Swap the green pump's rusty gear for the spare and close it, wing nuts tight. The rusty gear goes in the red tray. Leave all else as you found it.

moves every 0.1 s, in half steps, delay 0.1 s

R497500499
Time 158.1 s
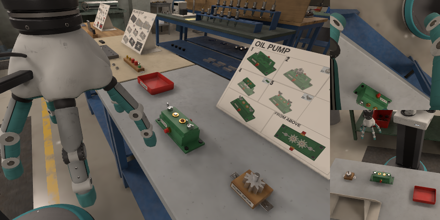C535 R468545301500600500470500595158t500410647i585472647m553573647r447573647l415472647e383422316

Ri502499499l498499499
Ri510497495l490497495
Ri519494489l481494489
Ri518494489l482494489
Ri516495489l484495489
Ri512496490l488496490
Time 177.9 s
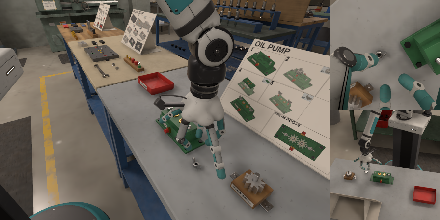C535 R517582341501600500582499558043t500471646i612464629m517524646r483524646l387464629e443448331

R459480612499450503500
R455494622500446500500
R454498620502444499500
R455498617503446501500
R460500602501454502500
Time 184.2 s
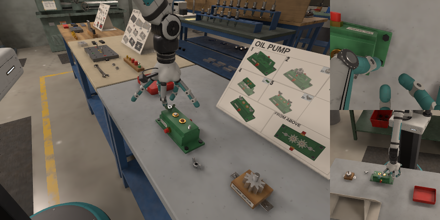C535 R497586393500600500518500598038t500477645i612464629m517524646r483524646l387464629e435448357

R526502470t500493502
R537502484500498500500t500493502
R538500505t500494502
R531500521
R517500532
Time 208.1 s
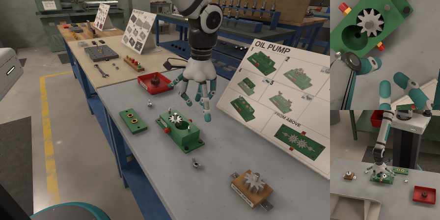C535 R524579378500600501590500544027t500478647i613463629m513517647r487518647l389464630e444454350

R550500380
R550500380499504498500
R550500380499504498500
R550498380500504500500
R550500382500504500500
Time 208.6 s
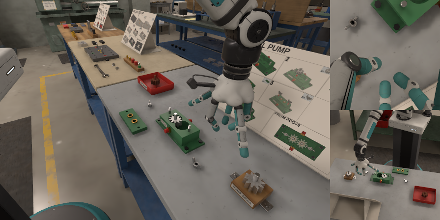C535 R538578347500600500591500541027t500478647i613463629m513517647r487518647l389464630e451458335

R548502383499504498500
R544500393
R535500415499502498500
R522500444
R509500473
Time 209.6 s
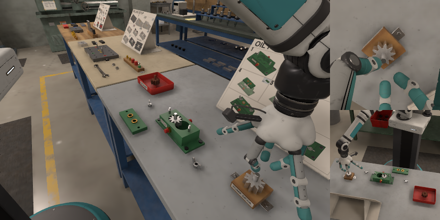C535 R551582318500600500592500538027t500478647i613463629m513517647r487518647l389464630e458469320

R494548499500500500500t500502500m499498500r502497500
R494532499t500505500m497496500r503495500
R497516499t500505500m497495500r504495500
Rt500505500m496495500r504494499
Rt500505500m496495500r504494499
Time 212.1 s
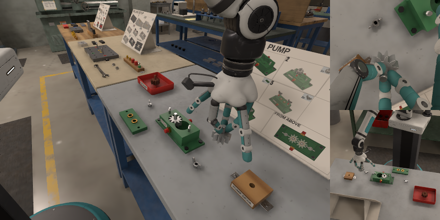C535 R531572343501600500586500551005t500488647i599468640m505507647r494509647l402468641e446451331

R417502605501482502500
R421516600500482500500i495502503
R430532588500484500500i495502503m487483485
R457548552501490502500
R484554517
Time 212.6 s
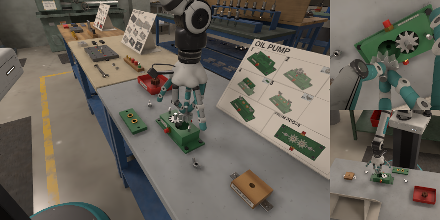C535 R511577369500600499577500564005t500488647i591470644m505507647r494509647l405469643e437444343

R498536497
R499512494
hold
hold
Rr512479484
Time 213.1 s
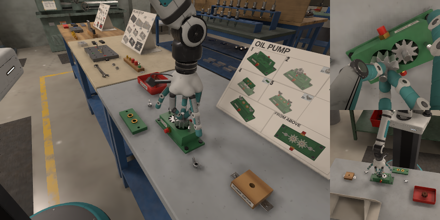C535 R510584370500600500576500564005t500488647i589471645m505507647r494509647l405469643e440448345

R499500498496496498500
R497500499492494495500
R496502500495494496500
R497504499
R499506498
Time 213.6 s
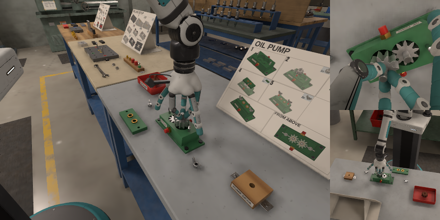C535 R510584370502600497574501567005t500488647i589471645m505507647r494508647l405469643e439448346

R499508498
R498508497
R496508498
R496508498m488483486
R498508497
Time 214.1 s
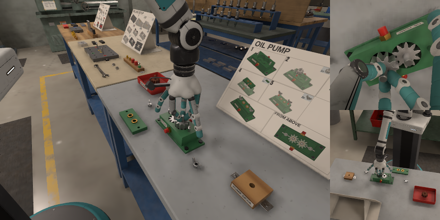C535 R510587370502600497574501567005t500488647i589471645m505507647r494508647l405469643e441449347

R498508497
R498508497
R496508498
R496508498
R497508499
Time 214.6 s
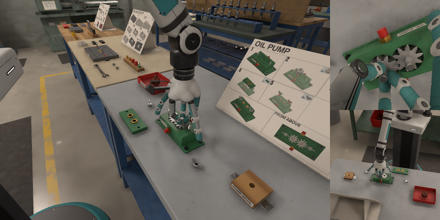C535 R510589370502600497574501567005t500488647i589471645m505507647r494508647l405469643e442450347

R498508497
R498504497
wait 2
Rt500512493m494491494r506488493
Rt500501500m500499500r500499500
Rt500499500m500501500r500501500
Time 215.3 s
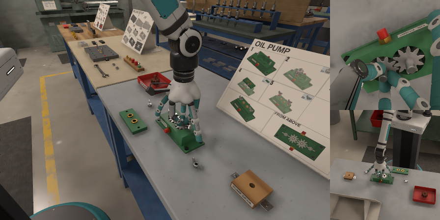C535 R510591370502600497574501567005t500488647i589471645m505507647r494508647l405469643e442451347

Rm500501500
Rt500499499m500500499r500500499
R496498498m501500499r500500499
R496486498t500495499i502499499m503504499r497503499l499500499
R494470499t500492500i512496493m507509499r495507499l491497494
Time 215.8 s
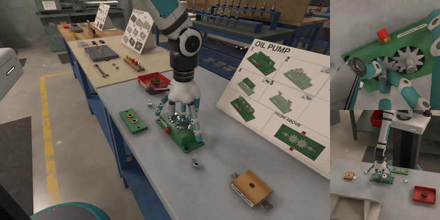C535 R510590370502600497574501567011t500486647i589471645m507509647r492511648l405469643e442451347

R476456507500504500500t500490500i513496492m508511499r492510498l490497493
R453454519500506500500t500489500i513496492m508510500r493510499l490497493
R424468533503510501500t500489500i512496491m507509501r494509500l494498495
R400486543503512501500t500489500i511496491m507509501r494509501
R388496550503514501500t500489500m507510500r494509500l496499497
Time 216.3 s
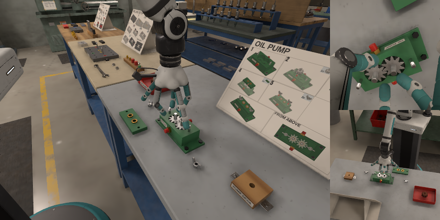C535 R498581375502600498578500563041t500470647i606466635m516522647r483523646l395466636e434442347

R386500551504514502500t500489500m507510500r493509500l496499497
R388508548504514502500t500488500i502499498m507510500r493510500
R397518542504512502500t500489500m507509500r493509500l496499496
R426530529502510503500t500494500i501500499
R458538516l496499496
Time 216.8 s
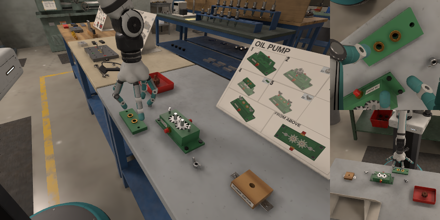C535 R470583388501600499585499553074t500453647i612463630m526536647r474536646l391465633e421435353

R484528505r499502500
R494510499l496498496
hold
hold
R498530497
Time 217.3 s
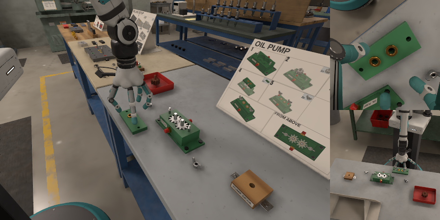C535 R466588390500600500586500552079t500452647i613463629m528538647r472538646l391464633e421437357

R497558495l496499496
R498568497
R498558497502502499500t500502500m499499500r501499500
R496538498t500505500m497496500r503496500
R498518497502500499500t500505500
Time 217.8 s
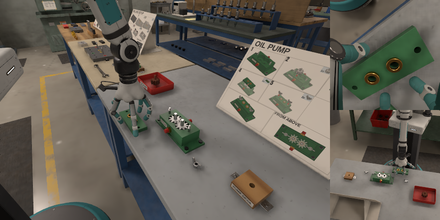C535 R466602389500600500586500551078t500453647i613463629m528538647r473538646l391464632e429445362

Rt500505500m497496500r503496500
Rt500505500m497496500r503496500
Rt500505500m497496500
Rt500505500m497496500r502496500
Rt500500499m499500500r502496500
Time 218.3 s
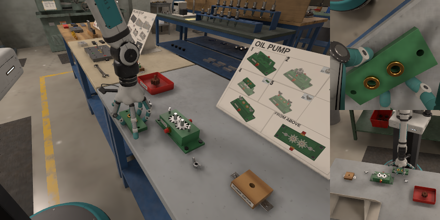C535 R466603389500600500586500551063t500461647i613463629m523532647r477532647l391464632e430447362

Rt500505498m497497499r502497499l497499497
Rt500516494i496501504m492489495r507490496l499500499
Rt500526490i494502505m488482492r512483492l502501502
Rt500528488i494502505m487480491r514481491l505502504
Ri494502505m488480491r512480491l506502504
R499496498i494502505m489479491l505502504
R499486498i494502505l506502504
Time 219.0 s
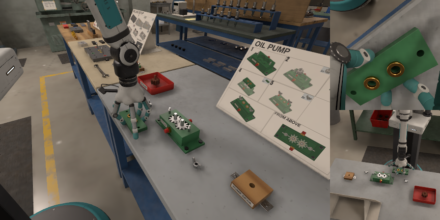C535 R466603389500600500586500551058t500463646i606465634m520531646r480531646l396466637e430447362

R499468498i494502504m490479491r509480491l507502504
R499440498i494502504l505501503
R501416497i495502503m491479491l505501503
R512412493i494502503l506502503
R531420486i495502503m491478491r508479491l505502502
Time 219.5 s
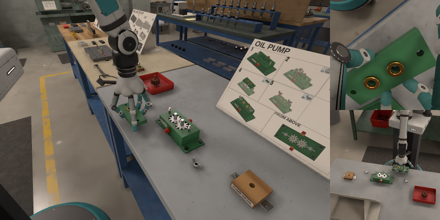C535 R466592389500600500586500551057t500463646i598468641m520531646r480531646l403468641e424440358

R562444476i495502503
R591464465t500527487i495501502m492478491l503501501
R606484458
R612492457
R609498456
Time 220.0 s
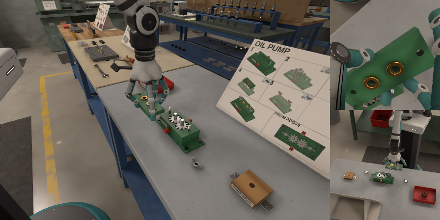C535 R485580383500600501586500551057t500463646i590471645m520530646r480530646l410471644e426437350

R601502459
R575510470i500501500m493478491r507479491
R545516482
R518512491
Rm493477491r506478491
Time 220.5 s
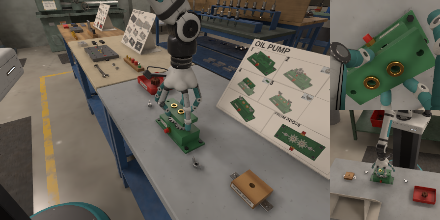C535 R508583374499600500586500551057t500462646i589471645m520530646r480530646l410471645e438447347

hold
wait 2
Rm494477491r506478491
hold
R499498498
R499502498
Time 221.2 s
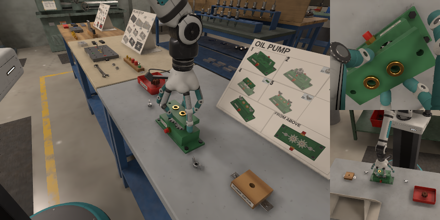C535 R509584374500600500586500551057t500462646i589471645m521530646r480530646l410471645e439447347

R499504498m495477491r505478491
R498504497
R498504497
R498506497
R498506497m496477491r504478492
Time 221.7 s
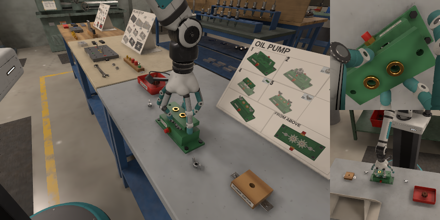C535 R509586374500600500586500551057t500462646i589471645m521530646r480530646l411471645e440449347

R496504498
R497504499
R499504498
R498506497
R498504497m496477491r503478492
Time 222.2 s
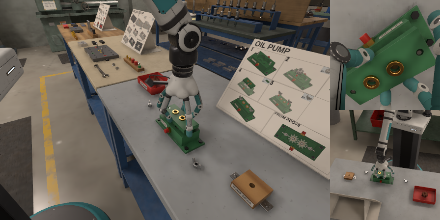C535 R509588374500600500586500551057t500462646i589471645m521529646r480530646l411471645e441450348

R498504497
R499504498
R499506498
R497504499
Rm497477491r502478492
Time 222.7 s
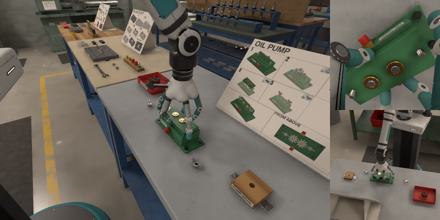C535 R509591374500600500586500551057t500462646i589471645m521529646r480530646l411471645e442452348

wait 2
R498500497t500515495m496490497r503490497
Rt500501500m499500500r501500500
Rt500499500m501500500r499500500
Rm501500500r499500500
Rt500500499m501500500r499500500
R496496498t500499500i502499499m502501500r498501500l498499499
R496472498t500496500i503499499m504504500r495504500l497499499
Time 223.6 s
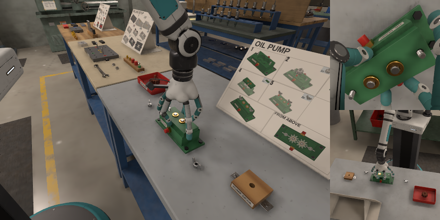C535 R509591374500600500586500551062t500459647i589471645m522531646r479531646l411471645e443452348

R493448504t500503499i523492485m499497499r500497499l477493485
R477446528501506502500t500515495i518494489m492488496r507488496l482494489
R456458558501512502500t500526490i508497495m486480492r514480492l492497495
R439476584500518500500t500497501i507497493m501501501r499502501l493497494
R430490600500520500500t500491504m504505503r496505503
